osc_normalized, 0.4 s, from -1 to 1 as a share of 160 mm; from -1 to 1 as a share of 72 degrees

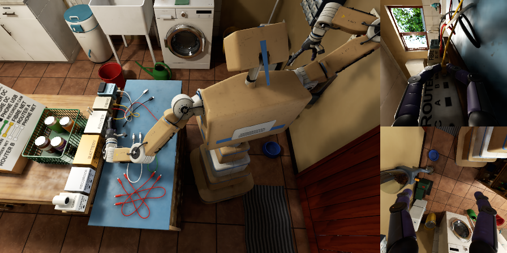R 226 -440 265, 0 0 -100, 0 100 0, 126, tips 0 -74 146, 0 74 147. L 263 687 52, 99 -5 -10, -10 -1 -100, 5, tips 0 12 145, 0 -10 146. Base. Camera -453 344 1077, 47 -9 -88, -24 -97 -3

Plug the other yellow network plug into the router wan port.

[-0.001, -0.003, -0.001, 0.002, -0.001, 0.000, -1.00, 0.000, 0.000, 0.000, 0.000, 0.000, 0.000, 0.007, 0.006, 0.001, -0.004, -0.015, 0.001, 1.00, 0.000, 0.000, 0.000, 0.000, 0.000, 0.000, 0.000, 0.000, 0.000]
